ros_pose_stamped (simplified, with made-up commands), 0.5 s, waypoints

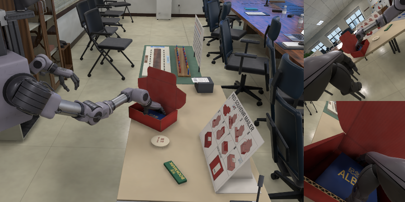R 735 -138 795, 5 1 -100, 100 5 5, 96, tips 15 -16 120, 27 112 121, 5 112 122, -17 111 119, -40 102 103. L 462 242 950, 17 -19 -97, -69 68 -26, 32, tips 15 -23 125, 23 -70 125, 5 -70 125, -13 -71 122, -33 -71 109. Base. Camera -313 -1092 1664, 65 59 -47, 68 -74 1
right_pose: {position: {x: 0.7355, y: -0.1382, z: 0.7953}, orientation: {x: 0.688, y: 0.725, z: 0.019, w: 0.016}}
right_gripper: {position: 0.0960}
right_thumb: {thumb_x: 0.0148, thumb_y: -0.0155, thumb_z: 0.1205}
right_index: {index_x: 0.0266, index_y: 0.1118, index_z: 0.1209}
right_middle: {middle_x: 0.0050, middle_y: 0.1116, middle_z: 0.1221}
right_ring: {ring_x: -0.0166, ring_y: 0.1112, ring_z: 0.1194}
right_little: {little_x: -0.0397, little_y: 0.1017, little_z: 0.1033}
left_pose: {position: {x: 0.4622, y: 0.2421, z: 0.9497}, orientation: {x: -0.380, y: 0.916, z: -0.123, w: 0.044}}
left_gripper: {position: 0.0318}
left_thumb: {thumb_x: 0.0151, thumb_y: -0.0235, thumb_z: 0.1246}
left_index: {index_x: 0.0226, index_y: -0.0704, index_z: 0.1252}
left_middle: {middle_x: 0.0050, middle_y: -0.0702, middle_z: 0.1254}
left_ring: {ring_x: -0.0129, ring_y: -0.0708, ring_z: 0.1219}
left_little: {little_x: -0.0332, little_y: -0.0713, little_z: 0.1093}
base: {forward: 0.0000, left: 0.0000, turn_left: 0.000}

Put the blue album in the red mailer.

right_thumb: {thumb_x: 0.0147, thumb_y: -0.0172, thumb_z: 0.1195}
right_index: {index_x: 0.0267, index_y: 0.1130, index_z: 0.1196}
right_middle: {middle_x: 0.0050, middle_y: 0.1142, middle_z: 0.1201}
right_ring: {ring_x: -0.0167, ring_y: 0.1129, ring_z: 0.1184}
right_little: {little_x: -0.0397, little_y: 0.1039, little_z: 0.1020}
left_gripper: {position: 0.0322}
left_thumb: {thumb_x: 0.0152, thumb_y: -0.0233, thumb_z: 0.1248}
left_index: {index_x: 0.0225, index_y: -0.0700, index_z: 0.1257}
left_middle: {middle_x: 0.0050, middle_y: -0.0699, middle_z: 0.1250}
left_ring: {ring_x: -0.0131, ring_y: -0.0709, ring_z: 0.1220}
left_little: {little_x: -0.0334, little_y: -0.0716, little_z: 0.1093}
base: {forward: 0.0002, left: -0.0001, turn_left: 0.000}
